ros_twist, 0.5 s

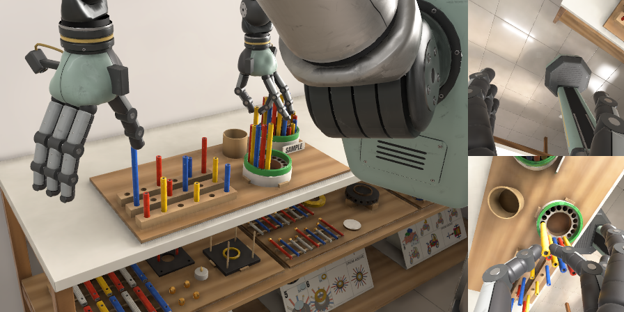R 469 -313 181, -7 -1 -100, -99 -11 7, 6, tips 0 -14 144, 23 78 145, 0 11 146, -23 84 143. L 389 290 324, 0 0 -100, 0 -100 0, 126, tips 0 76 145, 23 -74 147, 0 -74 147, -23 -74 147. Base. Camera -41 701 633, 43 -78 -46, -86 -51 5

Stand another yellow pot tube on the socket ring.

right_twist: {linear: {x: 0.000, y: 0.006, z: -0.043}, angular: {x: 0.00, y: 0.00, z: 0.00}}
right_gripper: {position: 0.000}
right_thumb: {thumb_x: 0.000, thumb_y: 0.000, thumb_z: 0.000}
right_index: {index_x: 0.000, index_y: 0.000, index_z: 0.000}
right_middle: {middle_x: 0.000, middle_y: 0.000, middle_z: 0.000}
right_ring: {ring_x: 0.000, ring_y: 0.000, ring_z: 0.000}
left_twist: {linear: {x: 0.000, y: 0.000, z: 0.000}, angular: {x: 0.00, y: 0.00, z: 0.00}}
left_gripper: {position: 0.126}
left_thumb: {thumb_x: 0.000, thumb_y: 0.000, thumb_z: 0.000}
left_index: {index_x: 0.000, index_y: 0.000, index_z: 0.000}
left_middle: {middle_x: 0.000, middle_y: 0.000, middle_z: 0.000}
left_ring: {ring_x: 0.000, ring_y: 0.000, ring_z: 0.000}
cmd_vel: {linear: {x: 0.000, y: 0.000}, angular: {z: 0.000}}
